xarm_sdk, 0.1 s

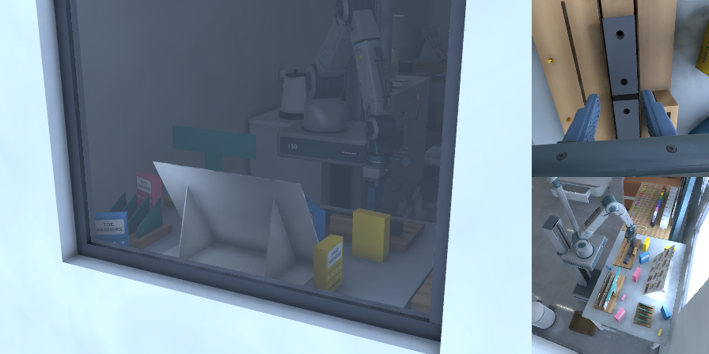R 391 298 877, 0 -4 -100, 100 0 0, 45. Base. Camera 2128 885 1507, -84 -45 -29, -47 88 -1
arm.set_servo_cartesian([391.5, 297.9, 876.8, 179.8, 2.1, 89.8])
arm.set_gripper_position(349)
base.move(0.0, 0.0, 0.0)

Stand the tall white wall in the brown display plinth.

arm.set_servo_cartesian([380.5, 237.5, 894.9, 179.9, 8.3, 89.8])
arm.set_gripper_position(156)
